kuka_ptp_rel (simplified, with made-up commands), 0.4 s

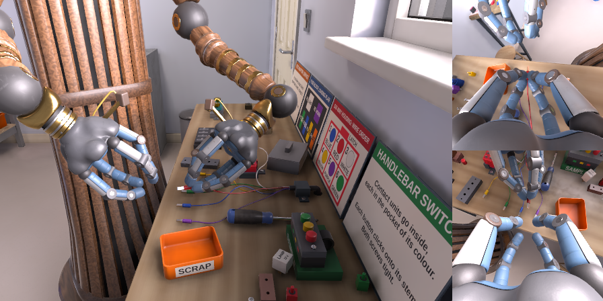R joints -10 -14 8 99 43 -74 56, 478 -68 930, 19 64 -74, 52 -71 -48, 36, tips 0 -28 178, 28 0 179, 0 28 179, -28 0 179. L joints 17 3 -13 69 58 -86 1, 511 40 900, -4 -84 -53, -95 -13 28, 5, tips 0 12 179, 14 0 179, 1 -13 179, -13 1 179. Torso joints 686. Base. Camera 1070 -253 1275, -75 51 -43, 57 82 -1

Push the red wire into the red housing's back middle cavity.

R: GRIP(36.3)
L: PTP_REL {A1 0.34, A2 0.17, A3 0.34, A4 0.15, A5 -0.19, A6 -0.71, A7 -0.08}
L: GRIP(3.8)
L: SET_middle({middle_x -1.0, middle_y 0.4, middle_z -0.3})
L: SET_ring({ring_x 0.7, ring_y -1.2, ring_z -0.5})
